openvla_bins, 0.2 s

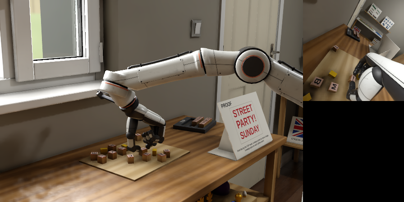R -28 178 1275, -2 98 21, 76 -13 64, 12, tips 24 43 155, 25 91 156, 9 62 105, -14 57 94, -30 55 84. Base. Camera 1218, 1 -98 -21

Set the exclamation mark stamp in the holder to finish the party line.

128 128 128 128 128 128 13 128 132 128 128 124 128 128 128 128 128 128 128 128 128 128 128 128 128
